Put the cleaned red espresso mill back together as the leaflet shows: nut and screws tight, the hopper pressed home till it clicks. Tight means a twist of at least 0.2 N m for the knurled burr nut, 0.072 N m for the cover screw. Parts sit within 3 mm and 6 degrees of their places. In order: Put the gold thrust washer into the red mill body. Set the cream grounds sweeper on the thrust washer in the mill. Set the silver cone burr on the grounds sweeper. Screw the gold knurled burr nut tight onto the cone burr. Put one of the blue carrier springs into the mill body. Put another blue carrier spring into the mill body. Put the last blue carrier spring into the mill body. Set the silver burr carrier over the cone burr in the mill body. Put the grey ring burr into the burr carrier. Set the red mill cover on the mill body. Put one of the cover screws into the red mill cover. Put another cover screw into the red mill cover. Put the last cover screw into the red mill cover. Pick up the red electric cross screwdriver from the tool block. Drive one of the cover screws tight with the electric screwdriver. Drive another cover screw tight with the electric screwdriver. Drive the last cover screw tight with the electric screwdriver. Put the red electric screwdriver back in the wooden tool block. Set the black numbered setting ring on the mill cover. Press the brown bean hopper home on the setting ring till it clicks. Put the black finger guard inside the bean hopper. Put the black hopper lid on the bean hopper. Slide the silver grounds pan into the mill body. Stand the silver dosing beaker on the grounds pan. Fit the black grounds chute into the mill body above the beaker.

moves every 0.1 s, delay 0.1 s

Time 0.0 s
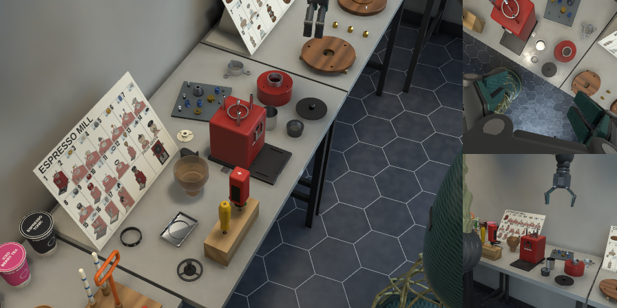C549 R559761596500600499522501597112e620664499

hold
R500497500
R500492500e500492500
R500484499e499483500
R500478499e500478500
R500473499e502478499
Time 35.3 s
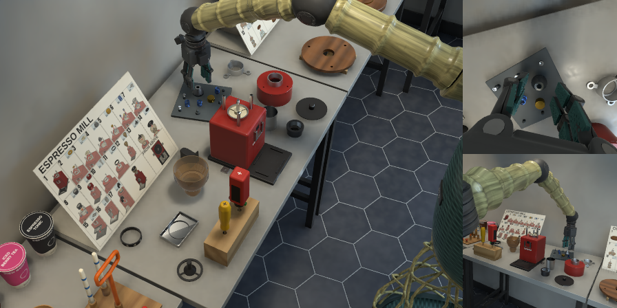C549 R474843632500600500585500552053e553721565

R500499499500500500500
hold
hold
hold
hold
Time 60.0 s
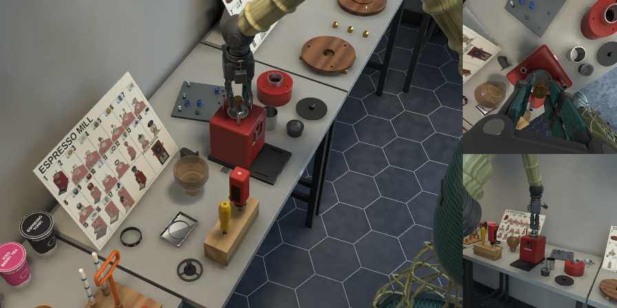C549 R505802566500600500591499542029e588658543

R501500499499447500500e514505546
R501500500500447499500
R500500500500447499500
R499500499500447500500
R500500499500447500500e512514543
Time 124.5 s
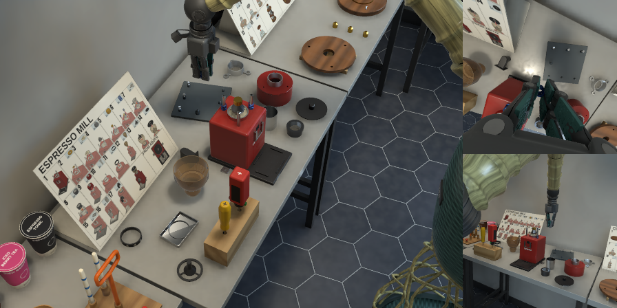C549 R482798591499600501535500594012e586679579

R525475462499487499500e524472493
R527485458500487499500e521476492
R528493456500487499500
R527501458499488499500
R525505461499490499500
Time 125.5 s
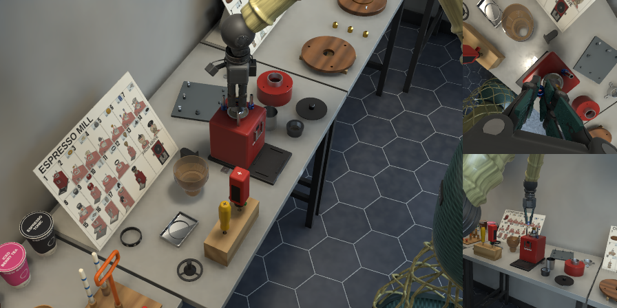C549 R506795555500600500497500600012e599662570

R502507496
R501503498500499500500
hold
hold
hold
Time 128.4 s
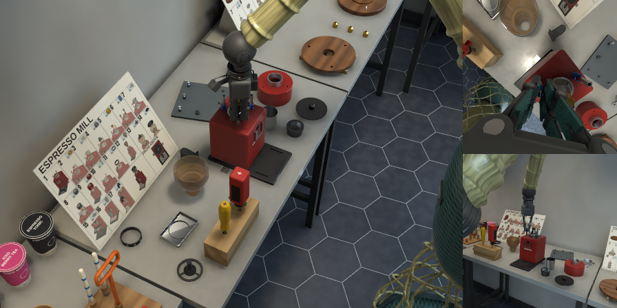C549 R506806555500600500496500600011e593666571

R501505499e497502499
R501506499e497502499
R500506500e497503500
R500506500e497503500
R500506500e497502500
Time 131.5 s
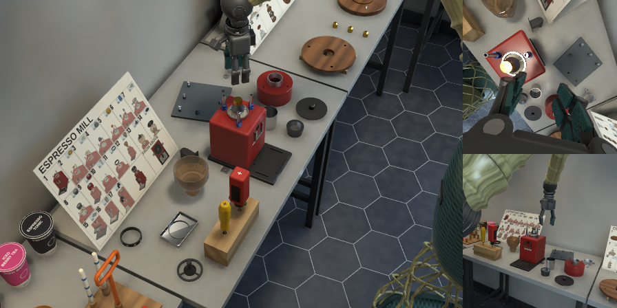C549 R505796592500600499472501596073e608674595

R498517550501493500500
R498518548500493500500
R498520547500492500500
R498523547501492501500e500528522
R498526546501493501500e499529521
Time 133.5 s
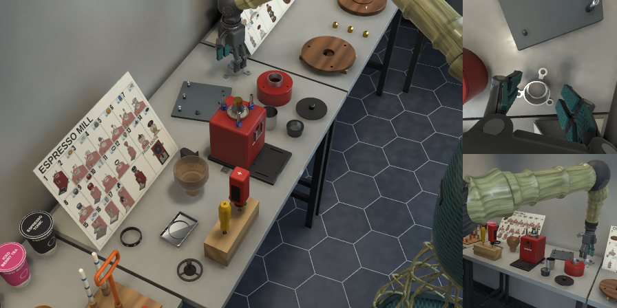C549 R503847660500600500433500575074e599726622

hold
hold
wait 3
R501504500
R502509501
R503515501
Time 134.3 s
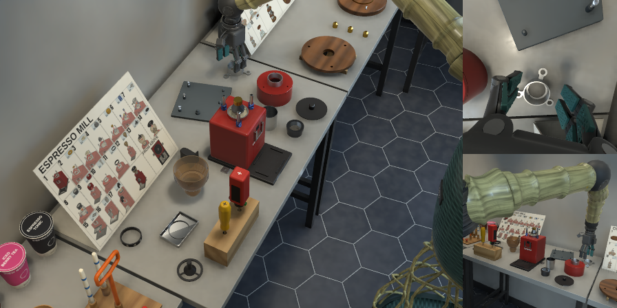C549 R503848660499600500433500575074e599727622

R502518501500501499500
R501516500
R500509499
R501504499
hold
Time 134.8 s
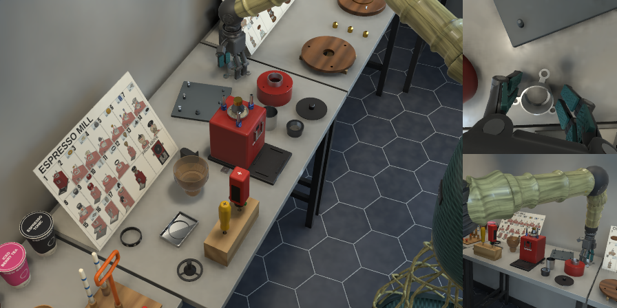C549 R504856660501600499434501575074e597731622

hold
R500499499501500500479
hold
hold
hold
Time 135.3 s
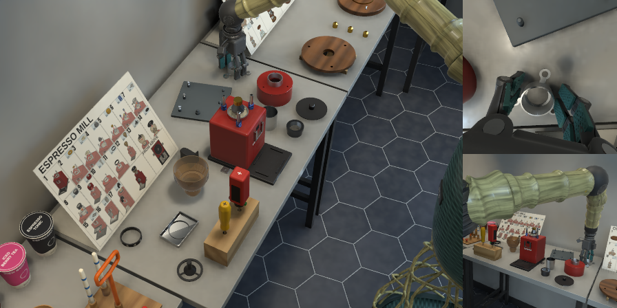C549 R504856660500600500434500575057e597731622

hold
R500499500500500500494
hold
hold
R500493499
R500486499500501500500
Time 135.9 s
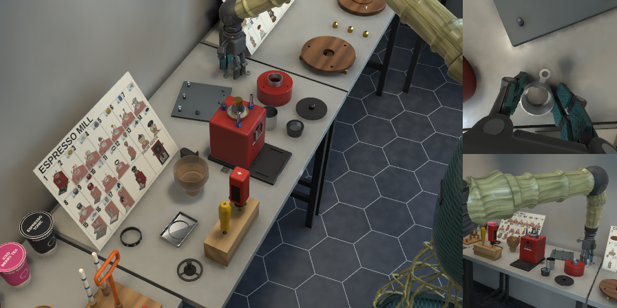C549 R504855661500600500434500575057e597731622

R500475497500505500500
R501464494500509500500e510478500
R500455487500512500500
R501452479500514500500
R500455469500515500500
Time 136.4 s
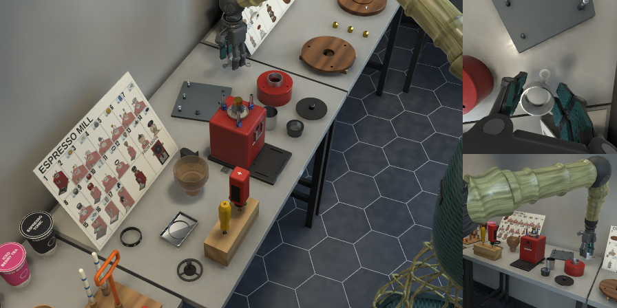C549 R504839657499600500446499584057e602716620

R500460461499516499500
R500466455499515499500
R500470452500514499500e502465482
R500473451500514499500
R500473450499514499500
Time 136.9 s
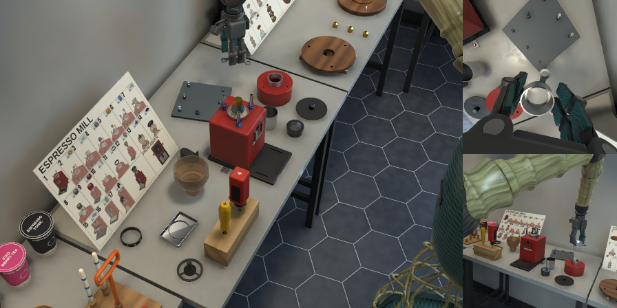C549 R504820635500600501471499596057e604696611

R500473451499513500500
R499473451500513500500
R500473451500514499500e498470474
R499473451499514499500
R499474451499513500500
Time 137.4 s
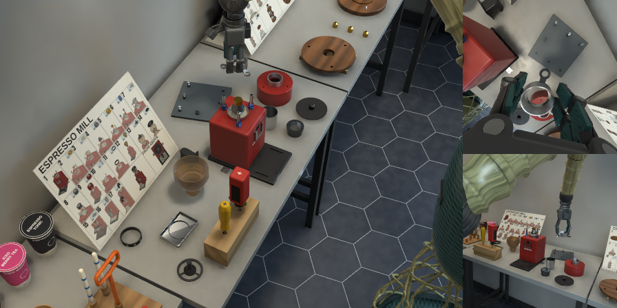C549 R503805608500600501497499600057e603679597

R500474452500513500500
R499473451500514500500
R499474451499514500500e499476469
R500478453499514499500e499479469
R500483456499514499500e497481468
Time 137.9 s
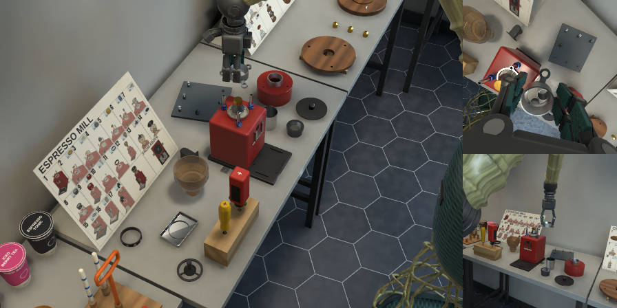C549 R503792582499600500522500597057e603664579

R500496465500513500500e493489474
R499508476500512500500e490496481
R500518487499510500500
R499519494499507500500
R500514497500505500500
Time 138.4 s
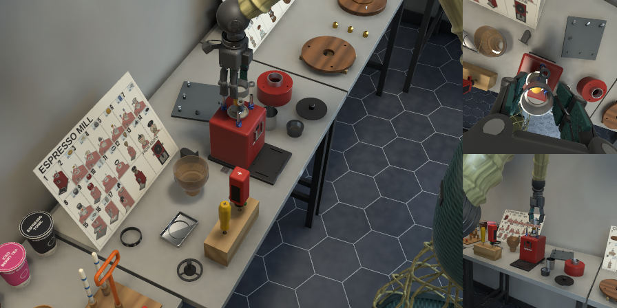C549 R503794569500600500543500590057e597662569

R501508498
R500504499
hold
hold
hold
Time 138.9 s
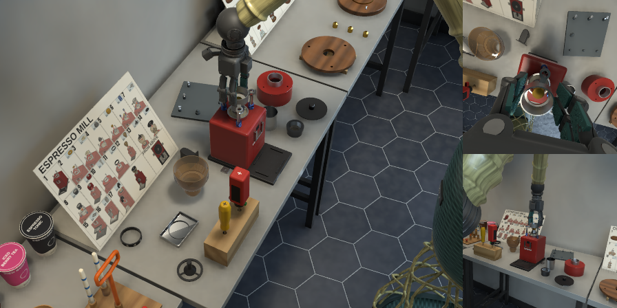C549 R502797568501600500546500589057e596663568

hold
hold
hold
hold
R500500500
R500502500500501501500
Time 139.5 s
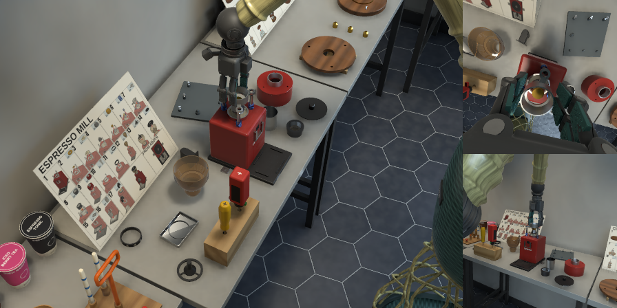C549 R502797568500600500546500589057e596663568

R500504500
R500505499500500500500
R500504499
R500504500
R500504500
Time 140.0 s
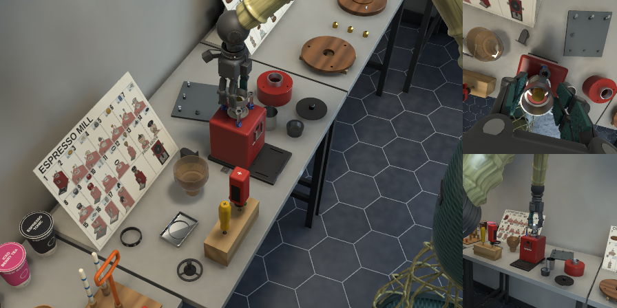C549 R502800568500600500546500589057e595664568

R500504500
R500504499
R500505499
R500506499
R500506499
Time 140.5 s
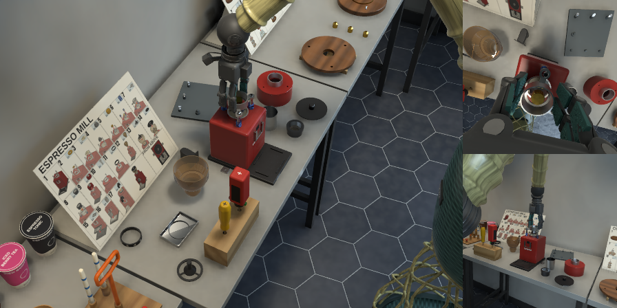C549 R502803568500600500547500588057e593665568

R500505499
R500505500
R500505500
R500506500
R499506499
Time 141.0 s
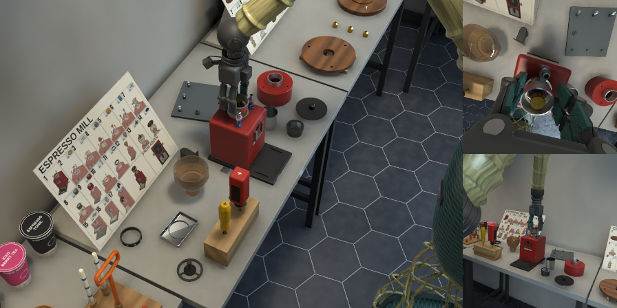C549 R502806568500600500547500588057e592666568

R499505499
R500505499
R500505499
R500504499
hold
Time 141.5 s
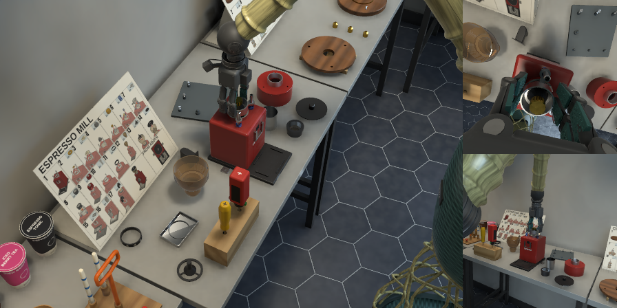C549 R502808568500600500547500588057e590667568

R500500500
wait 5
R500500499500500500510
R500500499500500500508
hold
hold
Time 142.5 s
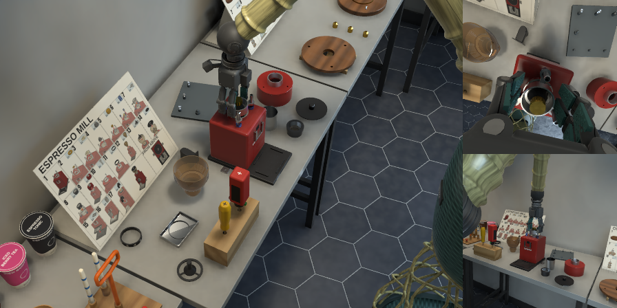C549 R502808568500600500546500589065e590667568

hold
hold
R500494500
R500488500
R501479499
R503473500
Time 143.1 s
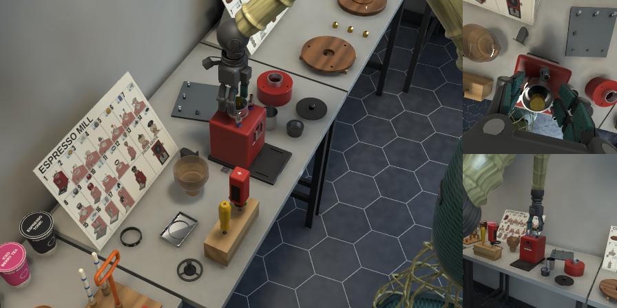C549 R502803568500600500546500589065e593665567

R514472506
R528477513
R539484518
R546493521500500500507e538486516
R546503520e534491518
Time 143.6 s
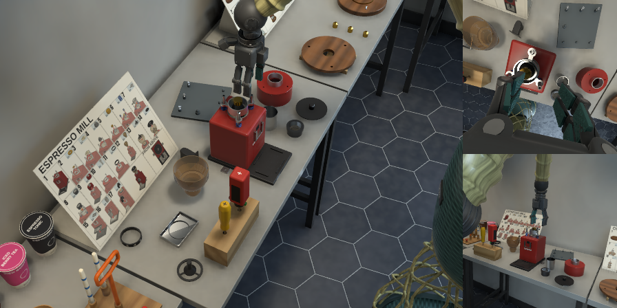C549 R518793575499600500546500589068e610656572

R545512520
R542521519
R540528517
R535535515
R531539514500501499500
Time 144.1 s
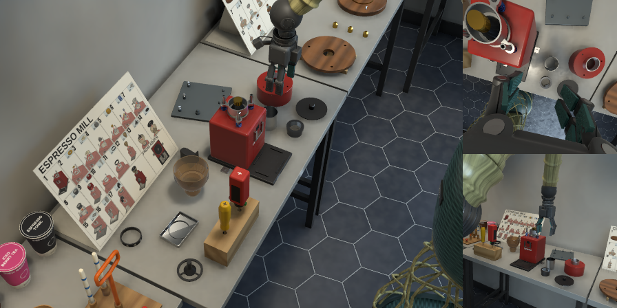C549 R540805585499600500546500589072e619655579

R524544511
R518547508e477519511
R510546504
R505545502
R502540500
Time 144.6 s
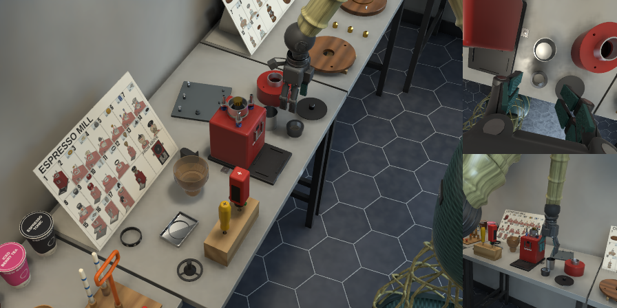C549 R549830589500600500547500588072e606666584

R500534499
R500526499
R500520500
R500514500
R500508500
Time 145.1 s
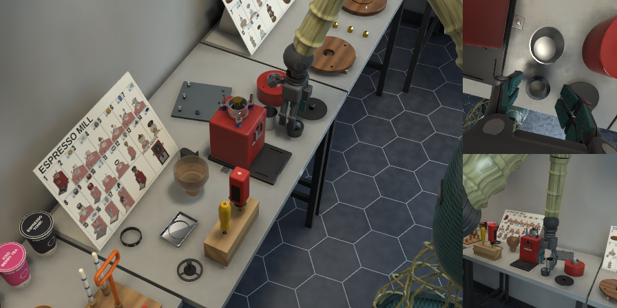C549 R549844589500600500547500588072e595674584

hold
R500500499
hold
hold
hold
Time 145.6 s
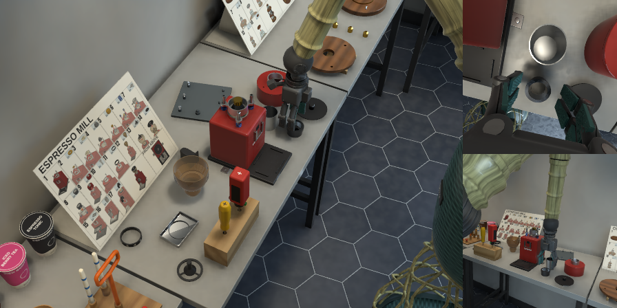C549 R549845589500600500547500588072e594675584

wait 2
R500503500
R500508500
R499514500
R499517499
R500514499
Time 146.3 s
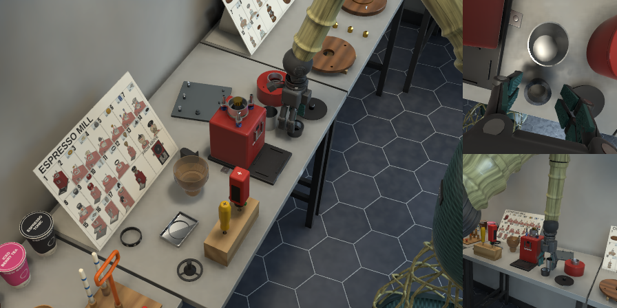C549 R548849589500600500547500588072e590679584

R500508500
R500503500
hold
hold
R500499499500500500478
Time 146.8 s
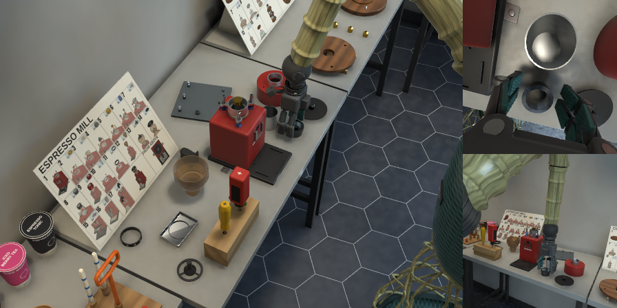C549 R548853589500600500547500588072e588681584

hold
hold
R500500500
hold
R500500500500500500494
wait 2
R500495500
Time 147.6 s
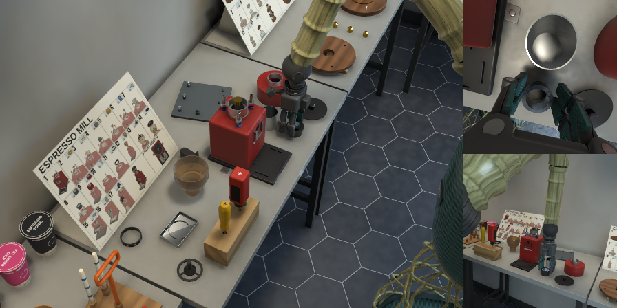C549 R548853589500600500547500588055e588680584

R500488500
R501476500e520484503
R501465499e528478503
R500455498
R498449498
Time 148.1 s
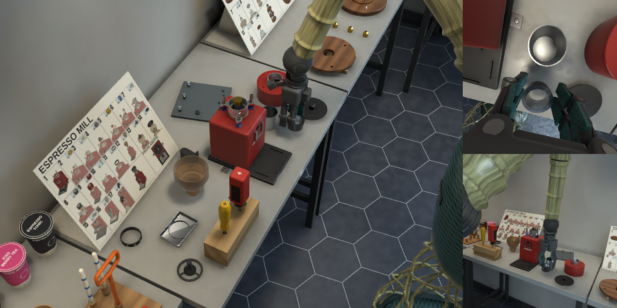C549 R549841589500600500547500588055e599671584

R494447497
R490448495
R484450492e529480494
R479452490e522484494
R474455488e513487491
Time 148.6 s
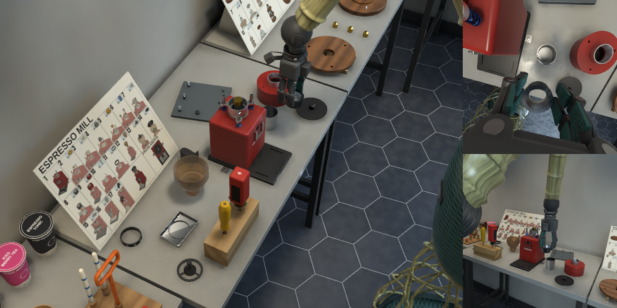C549 R543813586500600500547500588055e616658580

R469457485e507490489
R466461484500499500500
R464463483
R461470482
R457477480
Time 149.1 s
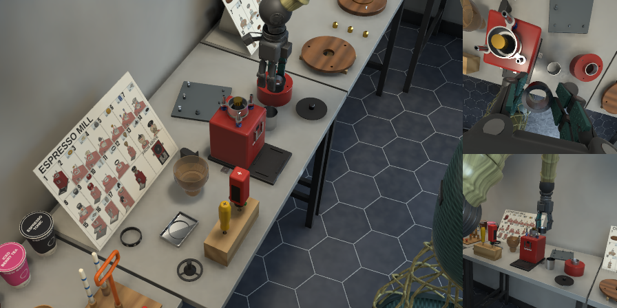C549 R526792579500600500546500589055e615654573

R456486479
R458492480e472509489
R466504484e473512493
R476514489e475513495
R487520494e482512499
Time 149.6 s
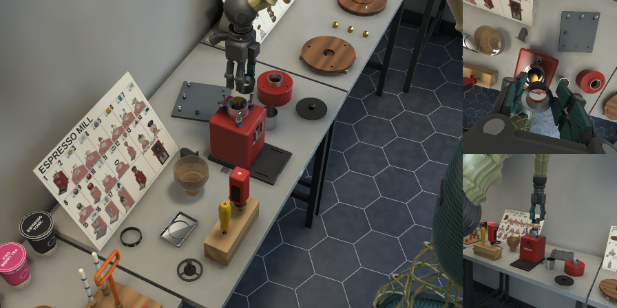C549 R505788569501600500546500589055e600659567

R496519498
R500514499
R501507500
R501503500
hold
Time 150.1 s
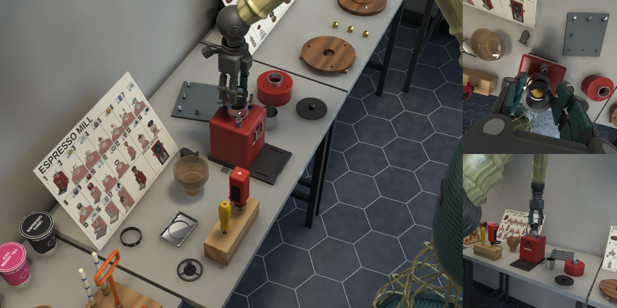C549 R502796568500600500546500589055e596662568

hold
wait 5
R500500499
R500502499
R500504499
R500504500
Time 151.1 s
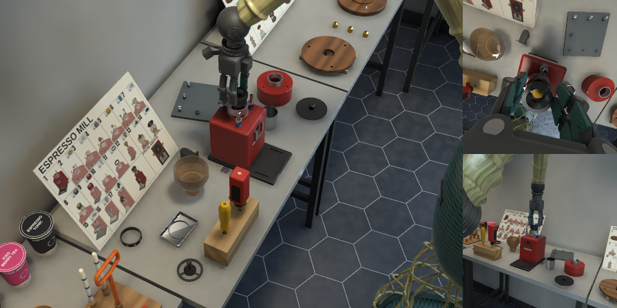C549 R502797568500600500546500589055e596663567

R501504500
R501503500
R500503499
R500503499
R500504499
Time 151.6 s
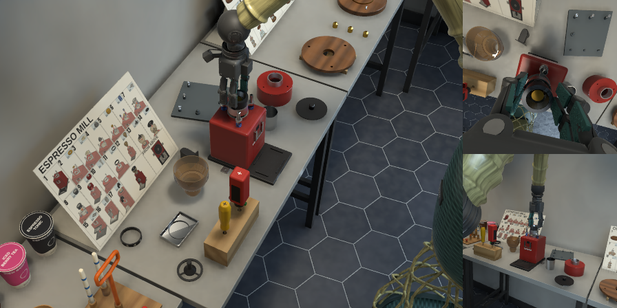C549 R503800568500600500546500589055e595663567

R500505500
R500505500
R500505500
R500505499
R501504499
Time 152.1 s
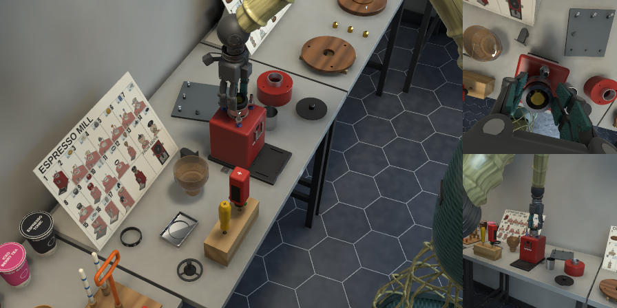C549 R502803568500600500546500589055e593665568

hold
R500500500
hold
hold
R500501500500500500510
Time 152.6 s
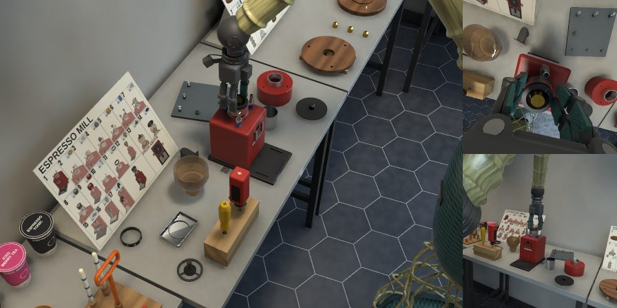C549 R503804568500600500546500589055e593665568

R500501500500500500507
hold
R500500499
hold
hold
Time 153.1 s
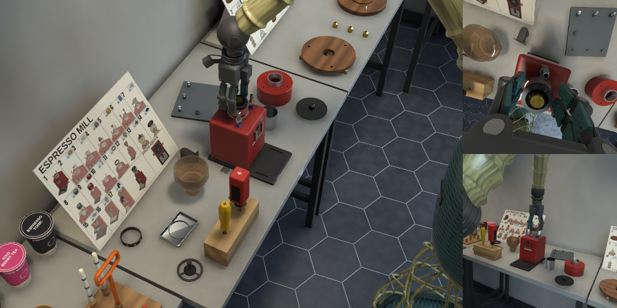C549 R502804568500600500546500589062e592665568

hold
hold
R500494500
R501488500501499500500
R502478501501496500500
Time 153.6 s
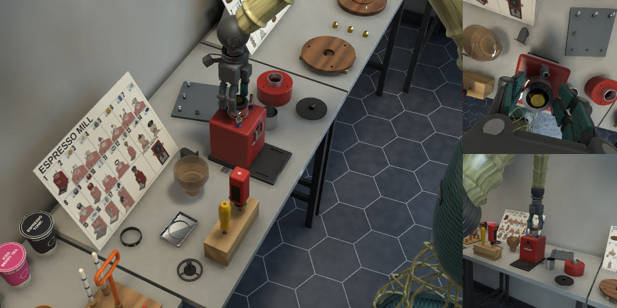C549 R503802568500600500546500589062e594664567

R504471505500492500500
R509472517500487500500e526494522
R516481529500484500504
R521494538500484500500
R524504543500484499500
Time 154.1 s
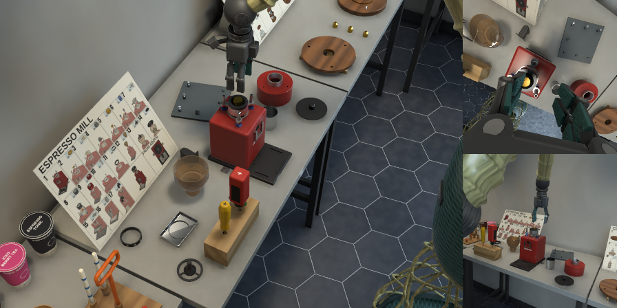C549 R509791580499600500524500597066e607662579

R525511544500484499500
R524514544500484500500e524515539
R524519544500484500500e523518537
R523522542500485500500e520519533
R522526539501485499500e516521531
